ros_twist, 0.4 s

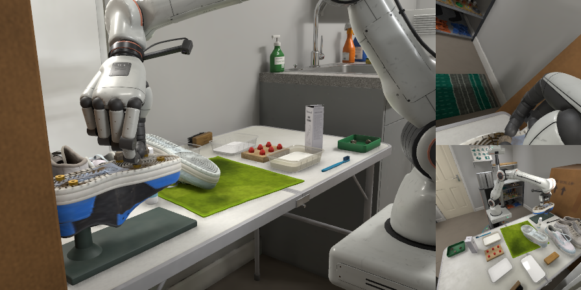R 451 410 859, -2 3 -100, -66 75 4, 3, tips 26 48 155, 26 81 157, 9 63 89, -14 61 80, -31 60 72. Base. Camera -164 844 1072, 66 -71 -24, -73 -68 -3

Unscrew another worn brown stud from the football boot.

twist: {linear: {x: 0.001, y: 0.000, z: 0.010}, angular: {x: -0.01, y: -0.01, z: -0.30}}
gripper: {position: 0.002}
thumb: {thumb_x: -0.005, thumb_y: -0.031, thumb_z: 0.013}
index: {index_x: -0.003, index_y: 0.025, index_z: 0.010}
middle: {middle_x: 0.000, middle_y: 0.000, middle_z: 0.000}
ring: {ring_x: 0.000, ring_y: 0.000, ring_z: 0.000}
little: {little_x: 0.000, little_y: 0.000, little_z: 0.000}
cmd_vel: {linear: {x: 0.000, y: 0.000}, angular: {z: 0.000}}
